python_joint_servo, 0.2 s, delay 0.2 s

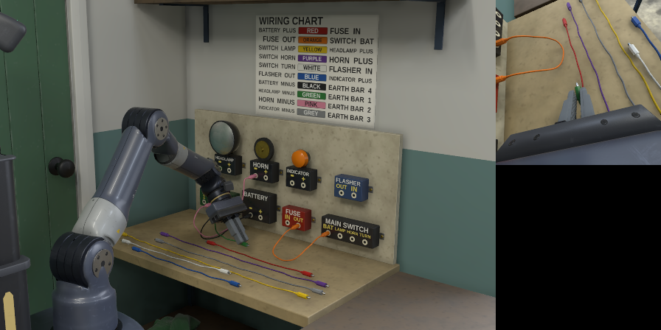R joints -13 48 68 -39 79 119, 579 -24 822, -4 -64 -77, -100 6 0, 10. Torso joints 350. Base. Camera -749 -1180 1432, 74 63 -22, 65 -76 0
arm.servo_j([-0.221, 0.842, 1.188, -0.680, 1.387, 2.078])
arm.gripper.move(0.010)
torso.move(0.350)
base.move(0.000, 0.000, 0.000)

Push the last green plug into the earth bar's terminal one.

arm.servo_j([-0.221, 0.841, 1.181, -0.679, 1.394, 2.073])
arm.gripper.move(0.000)
